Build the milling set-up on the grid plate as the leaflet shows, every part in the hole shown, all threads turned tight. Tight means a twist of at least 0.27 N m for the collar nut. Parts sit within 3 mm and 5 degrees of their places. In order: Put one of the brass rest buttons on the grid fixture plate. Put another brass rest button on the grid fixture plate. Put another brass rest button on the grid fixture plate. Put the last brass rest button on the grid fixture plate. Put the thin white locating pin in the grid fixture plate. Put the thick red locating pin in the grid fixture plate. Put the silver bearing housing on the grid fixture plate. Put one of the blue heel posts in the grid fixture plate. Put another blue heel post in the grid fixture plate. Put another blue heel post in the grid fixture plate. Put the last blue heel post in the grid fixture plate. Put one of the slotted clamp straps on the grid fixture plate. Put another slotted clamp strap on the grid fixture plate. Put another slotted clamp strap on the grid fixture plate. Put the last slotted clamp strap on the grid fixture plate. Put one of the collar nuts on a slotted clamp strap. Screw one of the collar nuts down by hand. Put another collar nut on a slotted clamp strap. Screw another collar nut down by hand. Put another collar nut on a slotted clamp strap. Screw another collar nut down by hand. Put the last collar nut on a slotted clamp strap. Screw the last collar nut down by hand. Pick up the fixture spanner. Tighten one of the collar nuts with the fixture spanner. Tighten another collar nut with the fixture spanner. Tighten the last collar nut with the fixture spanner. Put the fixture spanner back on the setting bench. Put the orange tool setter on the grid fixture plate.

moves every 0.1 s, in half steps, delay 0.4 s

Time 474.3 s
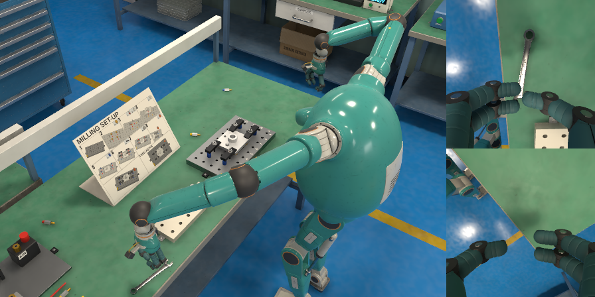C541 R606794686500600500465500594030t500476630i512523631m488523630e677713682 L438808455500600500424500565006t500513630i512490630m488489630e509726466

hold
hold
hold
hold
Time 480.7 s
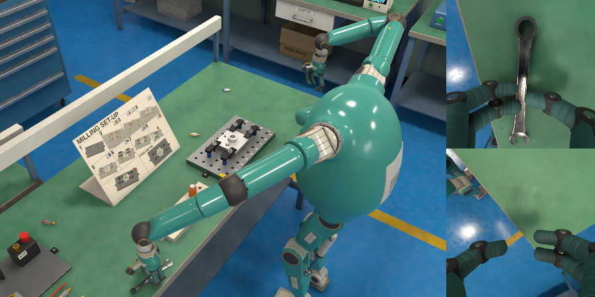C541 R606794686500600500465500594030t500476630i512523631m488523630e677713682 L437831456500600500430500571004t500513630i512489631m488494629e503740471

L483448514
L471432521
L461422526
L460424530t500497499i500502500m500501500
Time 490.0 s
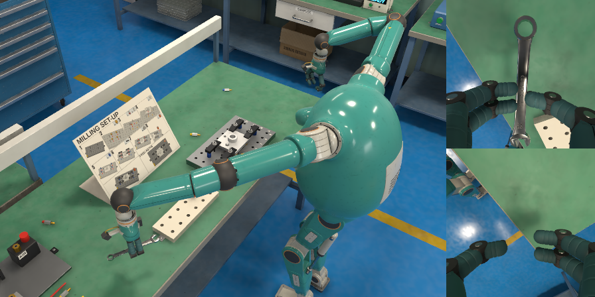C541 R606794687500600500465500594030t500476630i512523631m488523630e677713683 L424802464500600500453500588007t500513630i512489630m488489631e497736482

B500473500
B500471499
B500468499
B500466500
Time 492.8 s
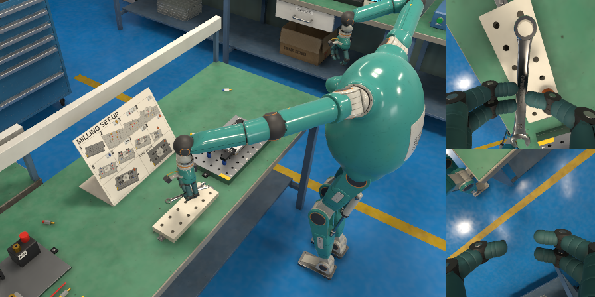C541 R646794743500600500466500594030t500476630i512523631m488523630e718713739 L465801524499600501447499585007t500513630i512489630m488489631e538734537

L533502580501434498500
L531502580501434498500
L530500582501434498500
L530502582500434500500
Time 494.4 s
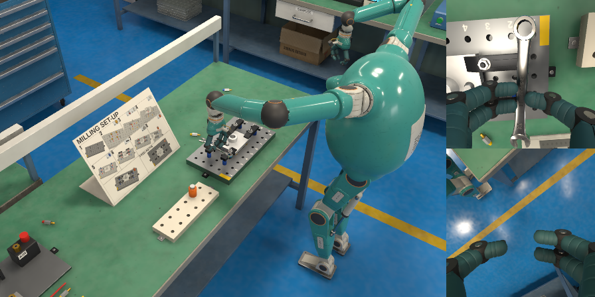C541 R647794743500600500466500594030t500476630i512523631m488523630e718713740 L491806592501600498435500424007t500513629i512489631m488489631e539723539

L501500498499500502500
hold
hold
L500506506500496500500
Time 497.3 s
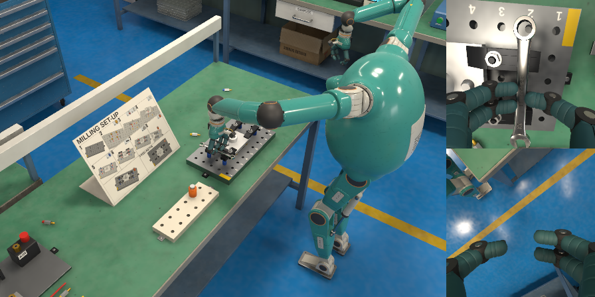C541 R647794743500600500466500594030t500476630i512523631m488523630e718713740 L492814595501600498443499418007t500513629i512489631m488489631e536726543

hold
hold
L500500500
hold
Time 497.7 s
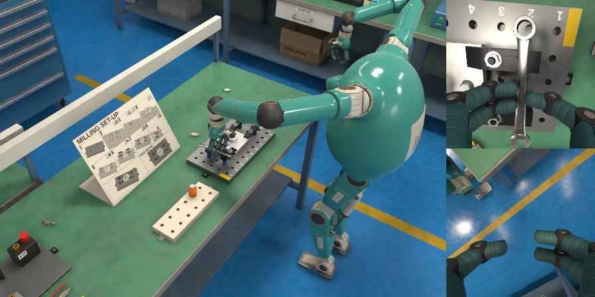C541 R647794743500600500466500594030t500476630i512523631m488523630e718713740 L492814595501600498443500418007t500513629i512489631m488489631e536727543

L500502500
hold
hold
hold
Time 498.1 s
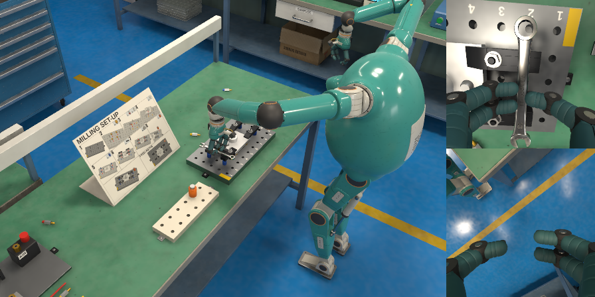C541 R647794743500600500466500594030t500476630i512523631m488523630e718713740 L492814595501600498443500418007t500514630i512489631m488489631e536727543

hold
hold
L500502500
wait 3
Lt500498499i500502499m500502499
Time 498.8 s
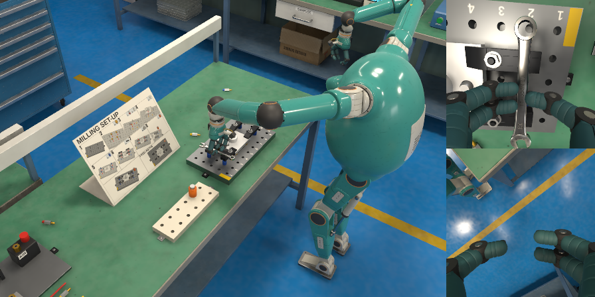C541 R647794743500600500466500594030t500476630i512523631m488523630e718713740 L492814595501600498443500418007t500514630i512489631m488489630e536727543

Lt500500501i500501500m500501500
Lt500502500i500498500m500498500
Lt500503500i500497500m500497500
Lt500505500i500495500m500495500
Lt500506500i500493500m500493500
Lt500503499
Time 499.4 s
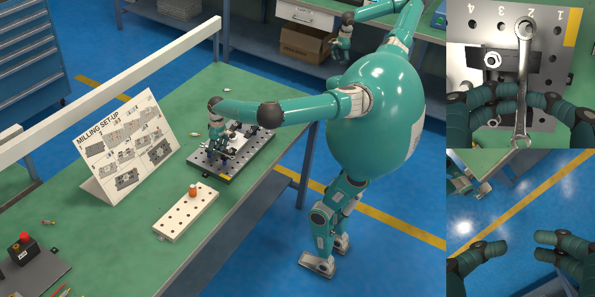C541 R647794743500600500466500594030t500476630i512523631m488523630e718713740 L492814595501600498443499418007t500514630i512490631m488489630e536727543

hold
hold
hold
hold
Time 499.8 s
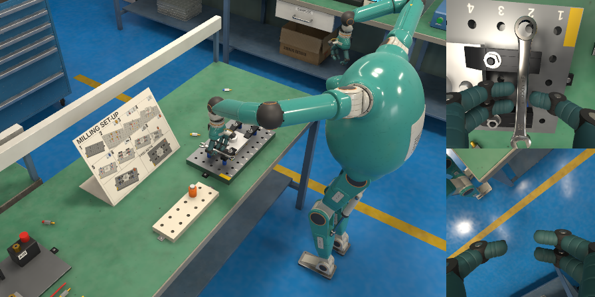C541 R647794743500600500466500594030t500476630i512523631m488523630e718713740 L492815595501600498443499418019t500520630i512484631m488484630e536727543

hold
L500474500
L501446498502500501500
L502438499504500501500
L502448499
L500468500
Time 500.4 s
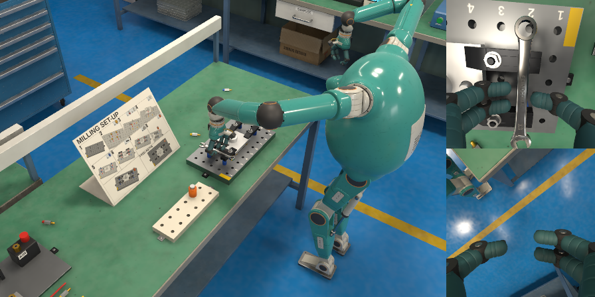C541 R647794743500600500466500594030t500476630i512523631m488523630e718713740 L492814595502600498443499418021t500520629i512481631m488481630e536727543

L500490500499500502500
hold
L500500500500500500500
hold
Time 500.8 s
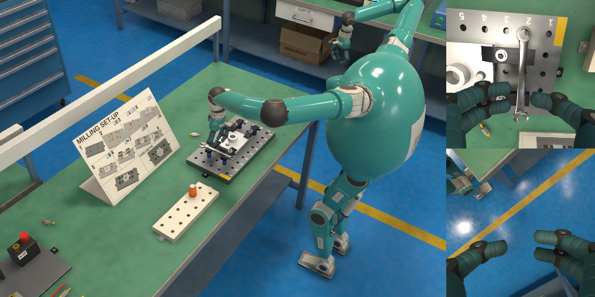C541 R647794743500600500466500594030t500476630i512523631m488523630e718713740 L492802595501600500443501418021t500520629i512481631m488481630e538722540

Lt500506506i500494506m500494506
Lt500523516i500477515m500477515
Lt500539517i500457516m500458516
Lt500543510i500453509m500453509
Lt500532501
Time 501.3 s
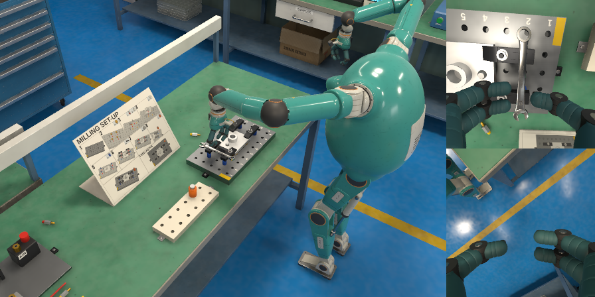C541 R647794743500600500466500594030t500476630i512523631m488523630e718713740 L492801595500600500443500418022t500520630i512481631m488481631e538722539

Lt500518498i500484498
Lt500508498m500495499
hold
Lt500496500i500504500m500504500
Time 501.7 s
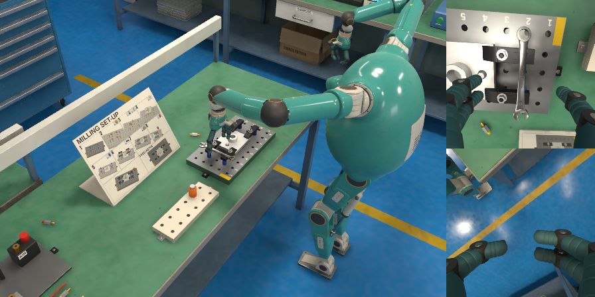C541 R647794743500600500466500594030t500476630i512523631m488523630e718713740 L492801595500600500443500418110t500563648i512435648m488435648e538722540

L498500499500502500500t500488500i500512500m500512500
L496500499
Lt500490499i500510499m500510499
Lt500493499i500510499m500510499
Lt500494500i500511500m500511500
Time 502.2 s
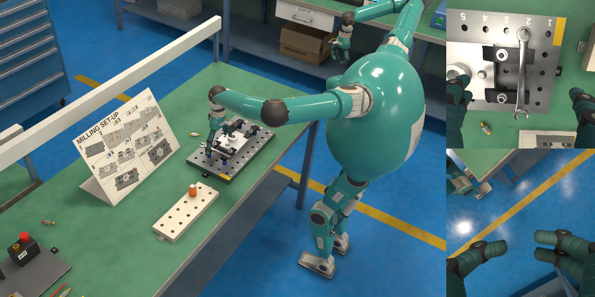C541 R647794743500600500466500594030t500476630i512523631m488523630e718713740 L492801595500600500443500418125t500572646i512429647m488429647e538722540

Lt500495500i500512500m500512500
Lt500494500i500512500m500512500
Lt500493500i500512500m500512500
Lt500492500i500512500m500512500
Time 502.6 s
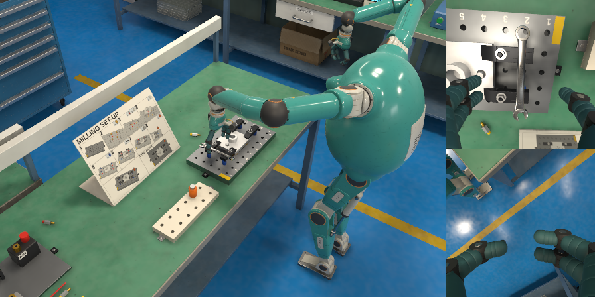C541 R647794743500600500466500594030t500476630i512523631m488523630e718713740 L492801595500600500443500418097t500559646i512444647m488444646e538722540

Lt500491500i500512500m500512500
Lt500491500i500512500m500512500
Lt500491500i500512500m500512500
Lt500490500i500512500m500512500
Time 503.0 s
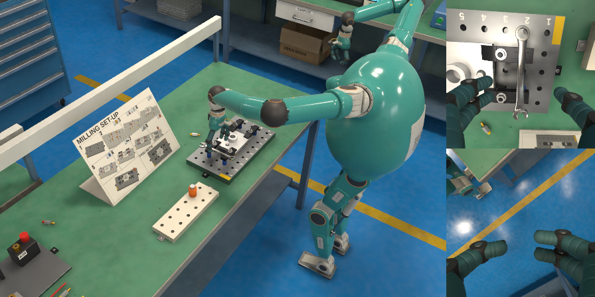C541 R647794743500600500466500594030t500476630i512523631m488523630e718713740 L492801595500600500443500418076t500552646i512458647m488458647e538722540

Lt500488500i500511500m500511500
Lt500488500i500505500m500505500
Lt500488500i500504500m500504500
Lt500491500i500501500m500501500
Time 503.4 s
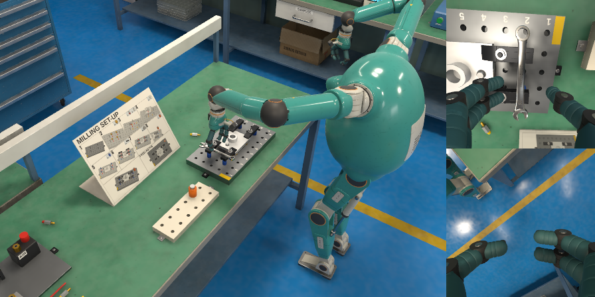C541 R647794743500600500466500594030t500476630i512523631m488523630e718713740 L492801595500600500443500418051t500541646i512472647m488472647e538722540

Lt500493498i500508498m500507498
Lt500495500i500501500m500501500
Lt500493498i500505499m500505499
Lt500499501i500498501m500498501
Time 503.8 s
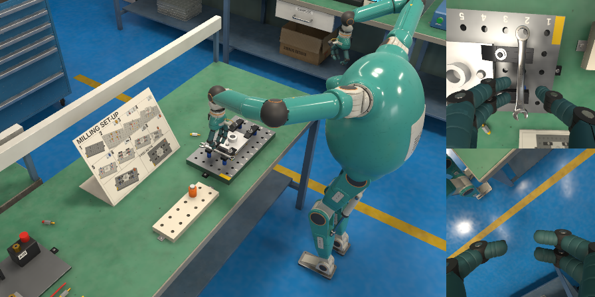C541 R647794743500600500466500594030t500476630i512523631m488523630e718713740 L492801595500600500443500418029t500526646i512480647m488480647e538722540

Lt500500501
Lt500501501
hold
L498508499i500499500
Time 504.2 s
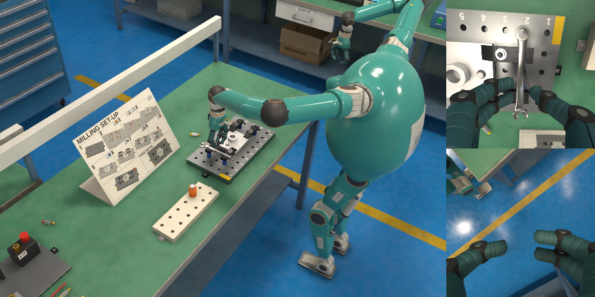C541 R647794743500600500466500594030t500476630i512523631m488523630e718713740 L492801595500600500443500418017t500519645i512484646m488484646e538722540

L496526501503498497500
L494536500506498495500
L496536501505498497500
L498530501
L498528499
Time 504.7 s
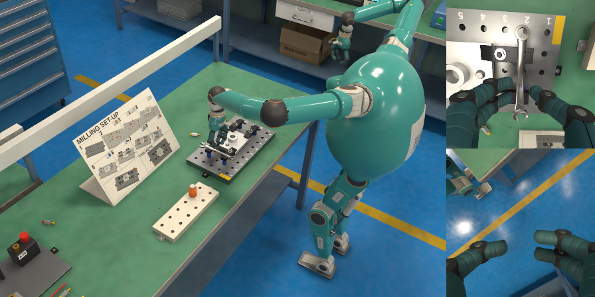C541 R647794743500600500466500594030t500476630i512523631m488523630e718713740 L492803595500600500443501418021t500520646i512482647m488482647e538722540

L498520499502500501500
L500510500
hold
hold
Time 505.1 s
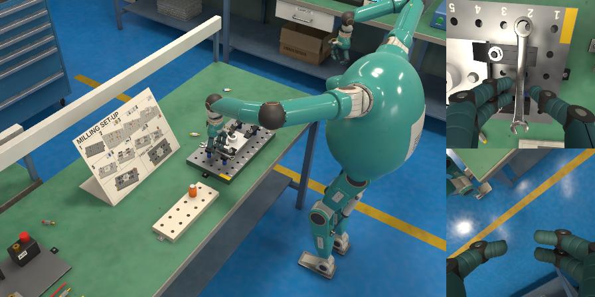C541 R647794743500600500466500594030t500476630i512523631m488523630e718713740 L491810595502600503444504417021t500520646i512482647m488482647e537726541

Lt500495500i500505500m500505500
hold
Lt500495500i500505500m500505500
Lt500495500i500506500m500506500
Lt500495500i500506500m500506500
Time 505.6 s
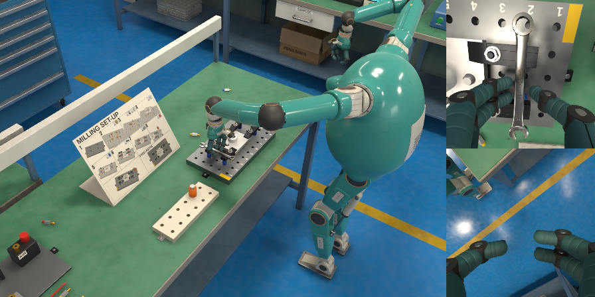C541 R647794743500600500466500594030t500476630i512523631m488523630e718713740 L491812595502600504444505417021t500520646i512482647m488482647e537727541

Lt500497499i500502499m500502499
Lt500495498i500503498m500503498
Lt500495497
hold
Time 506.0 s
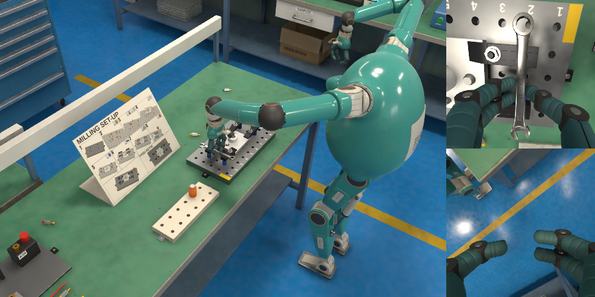C541 R647794743500600500466500594030t500476630i512523631m488523630e718713740 L491812595502600504444505417010t500515646i512487647m488487647e537727541

Lt500496498
hold
hold
Lt500495498i500505498m500505498
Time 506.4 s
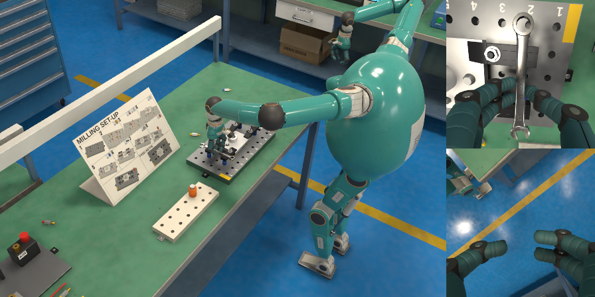C541 R647794743500600500466500594030t500476630i512523631m488523630e718713740 L491812595502600504444505417010t500514646i512487647m488487647e537727541

Lt500491496i500508497m500508497
Lt500488495i500510496m500510496
Lt500488495
Lt500488495m500510496
hold
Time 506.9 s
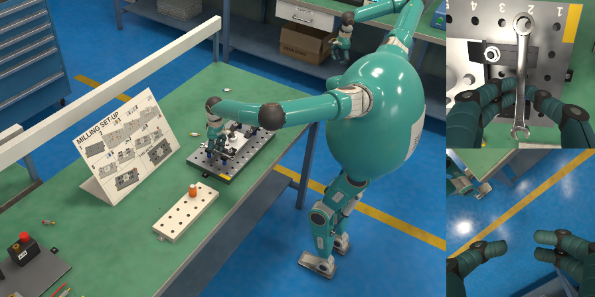C541 R647794743500600500466500594030t500476630i512523631m488523630e718713740 L491812595502600504444505417010t500514645i512487647m488487647e537727541

E501500
E515500
E540500
E572500
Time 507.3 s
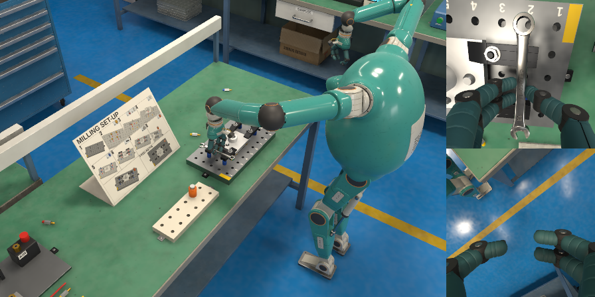C541 R647794743500600500466500594030t500476630i512523631m488523630e718713740 L491812595502600504444505417008t500513645i512488646m488488647e537727541

E603500
E628500
E643500
E648500
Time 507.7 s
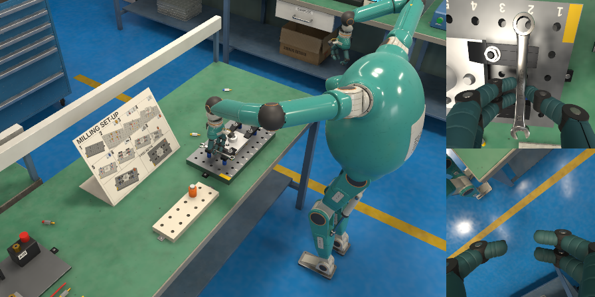C541 R647794743500600500466500594030t500476630i512523631m488523630e718713740 L491812595502600504444505417008t500513645i512488646m488488647e537727541

E642500
E626500
E600500
E566500
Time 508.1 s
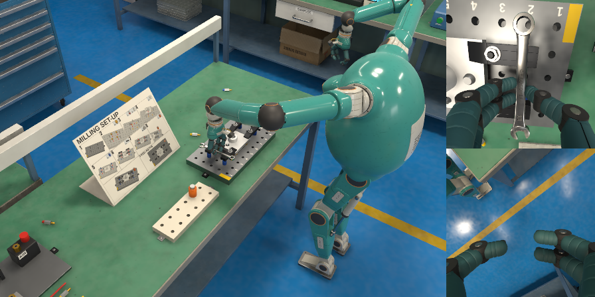C541 R647794743500600500466500594030t500476630i512523631m488523630e718713740 L491812595502600504444505417008t500513645i512488646m488488647e537727541

hold
hold
hold
hold
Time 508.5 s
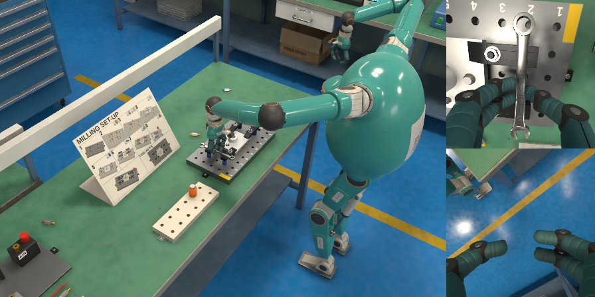C541 R647794743500600500466500594030t500476630i512523631m488523630e718713740 L491812595502600504444505417008t500513645i512488646m488488647e537727541

hold
hold
hold
L502478500
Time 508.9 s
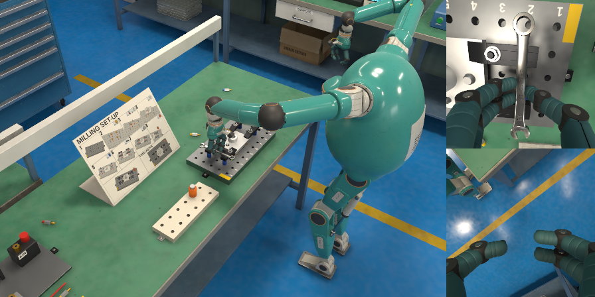C541 R647794743500600500466500594030t500476630i512523631m488523630e718713740 L491812595502600504444505417008t500513645i512488646m488488647e537727541

L508458498
L540458489500498500500
L578470481
L598484474500496498500
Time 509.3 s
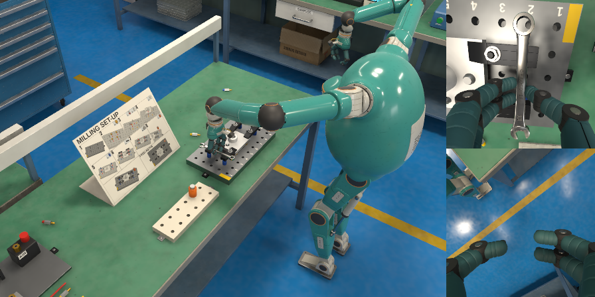C541 R647794743500600500466500594030t500476630i512523631m488523630e718713740 L491812595502600504444505417008t500513645i512488646m488488647e537727541

L601496472500494498500
L601508472
L598516474500496498500
L574530481
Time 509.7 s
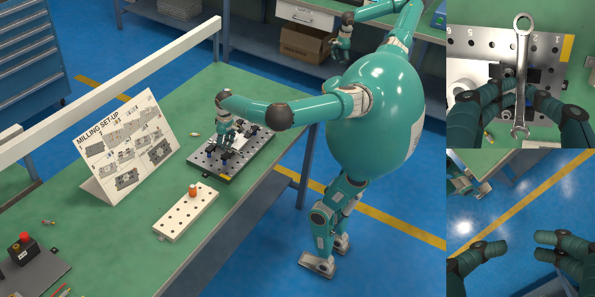C541 R647794743500600500466500594030t500476630i512523631m488523630e718713740 L502804593502600504445504417008t500513645i512488646m488488647e542722534

L544538489
L520526496
hold
hold
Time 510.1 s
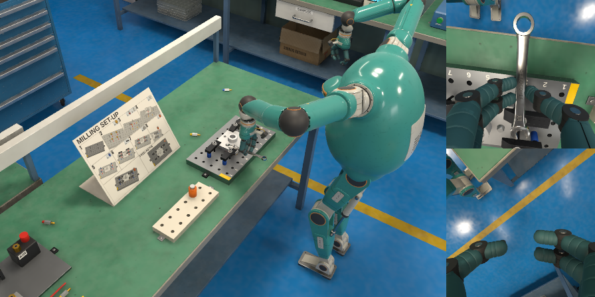C541 R647794743500600500466500594030t500476630i512523631m488523630e718713740 L524806587502600504448505415008t500513645i512488646m488488647e552718523

hold
hold
hold
L498498500
hold
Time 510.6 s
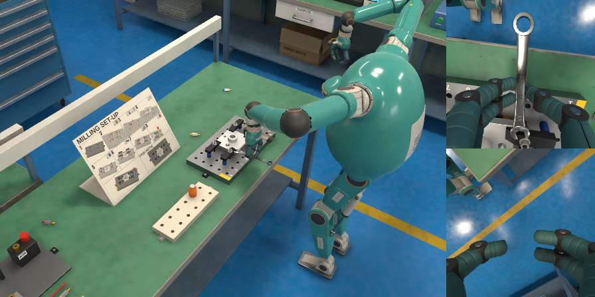C541 R647794743500600500466500594030t500476630i512523631m488523630e718713740 L528811586503600504448505415008t500513645i512488646m488488647e553718522

L500498500
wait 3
L496498500498498502500
L492496502
L490498502
L490500502
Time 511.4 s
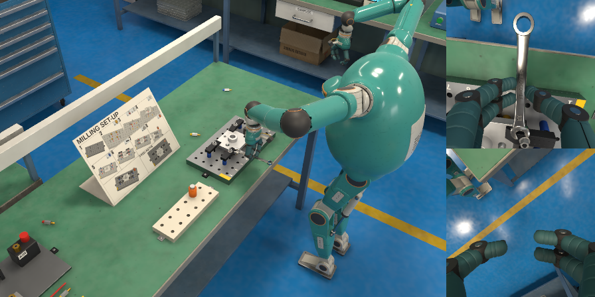C541 R647794743500600500466500594030t500476630i512523631m488523630e718713740 L528810586503600504448505415008t500513645i512488646m488488647e553718522

L492500502
L494498502
L496498502
L496500500
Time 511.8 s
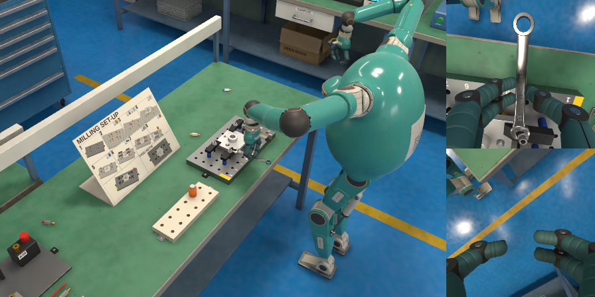C541 R647794743500600500466500594030t500476630i512523631m488523630e718713740 L526810586502600503449504414008t500513645i512488646m488488647e552718522

L496500500
L496500502
L494500502
L494500502
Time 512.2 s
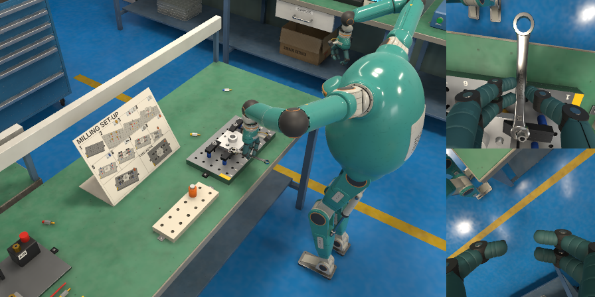C541 R647794743500600500466500594030t500476630i512523631m488523630e718713740 L525810586502600503449504414008t500513645i512488646m488488647e551719523

L492500502
L490500502
L490500502
L492502502
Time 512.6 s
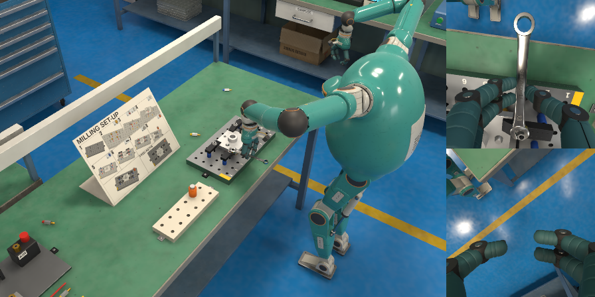C541 R647794743500600500466500594030t500476630i512523631m488523630e718713740 L524810587502600503449504414008t500513645i512488646m488488647e551719523

hold
L498500500
hold
hold
